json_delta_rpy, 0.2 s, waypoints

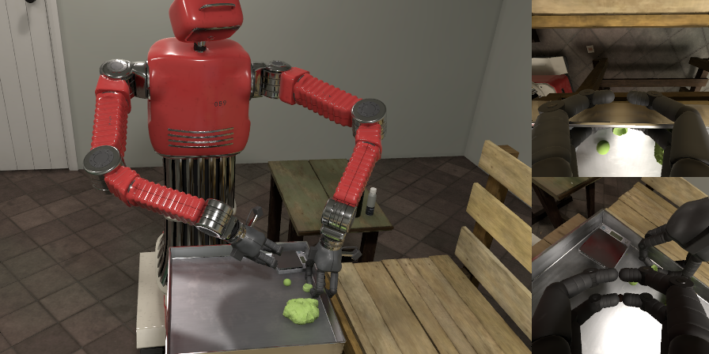R 561 152 75, -21 67 -71, 80 53 26, 0, tips 18 -10 129, 18 6 128, -18 10 130, -18 -10 129. L 616 267 1, 0 -14 -99, 100 -3 1, 14, tips 18 15 131, 18 -15 131, -18 -15 131, -18 15 131. Camera 1619 -112 869, -87 19 -45, 19 98 5

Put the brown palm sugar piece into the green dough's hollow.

{"right": {"position": {"x": 15.6, "y": 17.4, "z": -0.5}, "rotation": {"roll": 7.0, "pitch": 6.6, "yaw": -9.5}, "thumb": {"thumb_x": 0.0, "thumb_y": -0.6, "thumb_z": 0.0}, "index": {"index_x": 0.0, "index_y": -0.1, "index_z": 0.1}, "middle": {"middle_x": 0.0, "middle_y": -3.8, "middle_z": -1.8}, "ring": {"ring_x": 0.0, "ring_y": 3.7, "ring_z": -1.7}}, "left": {"position": {"x": -0.1, "y": 0.1, "z": 0.0}, "rotation": {"roll": 0.1, "pitch": 0.5, "yaw": -0.7}, "thumb": {"thumb_x": 0.0, "thumb_y": -0.1, "thumb_z": 0.1}, "index": {"index_x": 0.0, "index_y": -0.3, "index_z": 0.1}, "middle": {"middle_x": 0.0, "middle_y": -0.3, "middle_z": 0.1}, "ring": {"ring_x": 0.0, "ring_y": 0.4, "ring_z": 0.2}}}
